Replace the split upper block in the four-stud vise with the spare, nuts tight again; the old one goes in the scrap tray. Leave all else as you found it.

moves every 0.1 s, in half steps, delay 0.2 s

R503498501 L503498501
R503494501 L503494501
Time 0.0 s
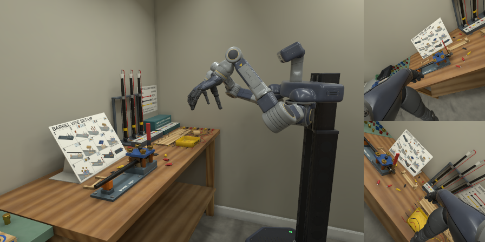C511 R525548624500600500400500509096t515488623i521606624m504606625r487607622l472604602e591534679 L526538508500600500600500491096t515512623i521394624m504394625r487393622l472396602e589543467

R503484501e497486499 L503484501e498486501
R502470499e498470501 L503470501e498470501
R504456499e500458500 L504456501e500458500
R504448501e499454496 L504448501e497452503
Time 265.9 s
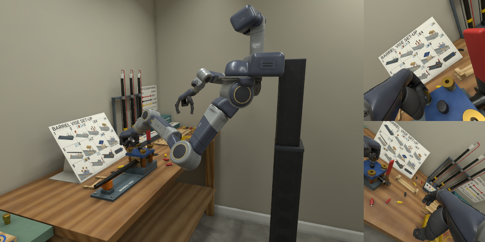C511 R503558600500600500407500537069t515505625i524589626m506589626r490540566l479539559e583514647 L432594542484597516591521465000t521456580i516443627m506456575r490460566l478461560e503577461

L512500465i502512497
L491500457i501508497
L476500464i500503499
L465502475e486486488
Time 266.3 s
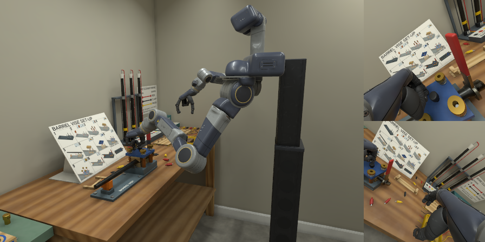C511 R504558601500600500407500537069t515505625i524589626m506589626r490540566l479539559e583514647 L438594540484597516591521465000t521456580i518454624m506456575r490460566l478461560e508580459

L461502489i499495502
L464500505
L478500524i498491504
L496500535i498490504
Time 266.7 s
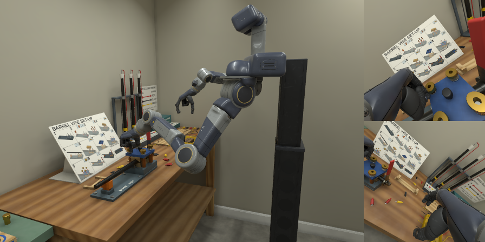C511 R504557600500600500407500537069t515505625i524589626m506589626r490540566l479539559e582515647 L432595534484598515591520465000t521456580i519464620m506456575r490460566l478461560e506578456

L509498543
L511496543i499498501
L511494543i500502499
L514494546
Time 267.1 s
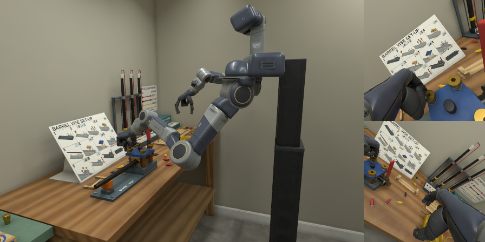C511 R503558600500600500407500537069t515505625i524589626m506589626r490540566l479539559e582515647 L429595540484598515591520465000t521456580i517449625m506456575r490460566l478461560e502576460

L519496548
L521496548i500503499e484490530
L529496545e489492524
L544498541e499500523
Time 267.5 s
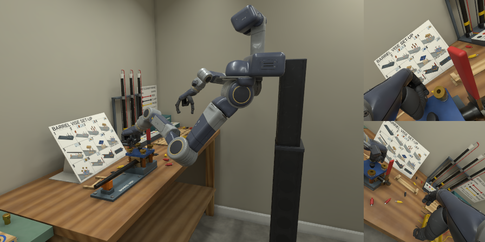C511 R504557600500600500407500537069t515505625i524589626m506589626r490540566l479539559e583514647 L432594550484598515591520465000t521456580i517452624m506456575r490460566l478461560e500574467

L553498528i500501500e507508515
L552500511
L540500487i502510497
L524500469
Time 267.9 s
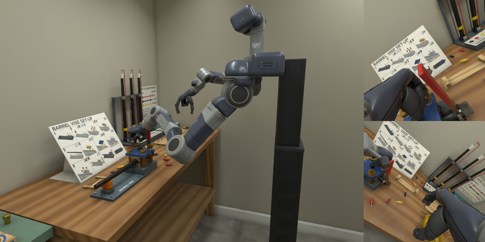C511 R503558600500600500407500537069t515505625i524589626m506589626r490540566l479539559e583514647 L439593559484597516591521465000t521456580i516443627m506456575r490460566l478461560e499574471

L503500461i501505498
L484502463i499500500
L470502470i499498501
L460502479i499496502
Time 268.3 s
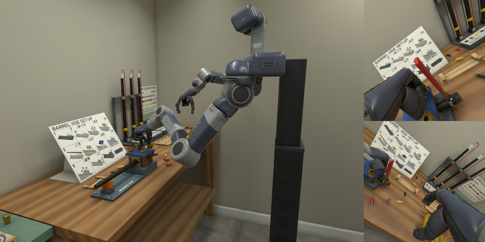C511 R504557600500600500407500537069t515505625i524589626m506589626r490540566l479539559e583514647 L445593556484597516591521465000t521456580i518454624m506456575r490460566l478461560e502577468

L458500494
L466500511i498488505
L479500521i498492503
Li499494502
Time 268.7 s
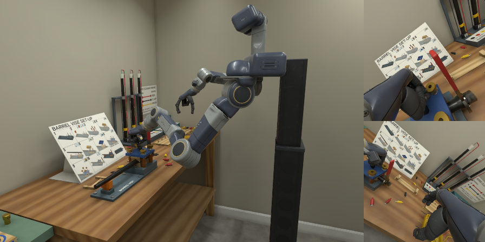C511 R504557600500600500407500537069t515505625i524589626m506589626r490540566l479539559e582514647 L439594551484598515591520465000t521457580i519463620m506456575r490460566l478461560e502576466

L504498507i499495501
Li499495501
Li499496501
Li499496501
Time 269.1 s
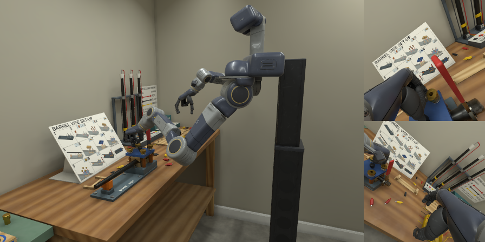C511 R503558600500600500407500537069t515505625i524589626m506589626r490540566l479539559e583514647 L434594553484598515592520465000t521456580i517453624m506456575r490460566l478461560e499574468

L508500512
L514500525
L526500530e494496514
L537500524i500501500e499500509
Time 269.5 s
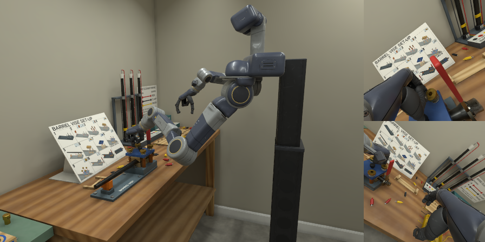C511 R504557600500600500407500537069t515505625i524589626m506589626r490540566l479539559e583514647 L435594554484598515592520465000t521456580i517450625m506456575r490460566l478461560e499574469

L543500512i500502499
L542500493i501508498
L528500476i501511497
L510500463i501508498
